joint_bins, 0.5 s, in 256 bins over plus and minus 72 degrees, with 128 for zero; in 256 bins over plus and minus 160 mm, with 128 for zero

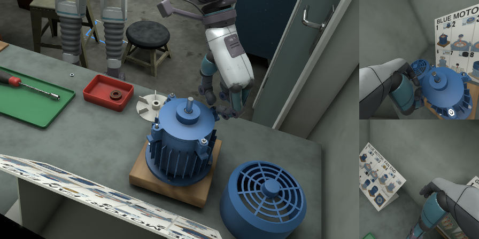R joints 84 37 -61 116 47 -97 64, 682 -70 365, 0 0 -100, 100 0 0, 119, tips 21 -14 152, 30 130 154, 6 130 155. L joints 70 70 -68 112 40 -80 87, 653 443 182, 0 -3 -100, -76 -65 2, 1, tips 24 -43 133, 27 -74 136, 9 -54 92. Torso joints 538. Base. Camera 1102 328 621, -68 6 -73, -4 99 12

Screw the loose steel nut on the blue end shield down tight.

128 128 128 128 128 128 128 255 128 128 128 128 128 128 128 128 128 129 112 134 114 138 86 181 3 128 128 128 128 128 128 128 128 128 128 128 128 128
